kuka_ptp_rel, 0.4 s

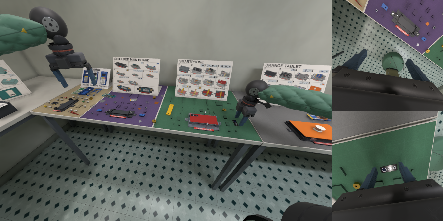R joints 115 89 -118 123 -92 87 -38, 555 -539 28, 0 0 -100, -95 31 0, 59. L joints 111 57 -89 113 -73 102 -122, 670 283 278, 0 0 -100, 0 -100 0, 110. Torso joints 537. Base. Camera 144 -17 487, 78 -14 -61, -17 -98 0

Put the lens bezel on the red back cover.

R: PTP_REL {A1 -0.99, A2 -0.24, A3 -0.37, A4 -0.01, A5 -0.68, A6 -1.19, A7 0.25}
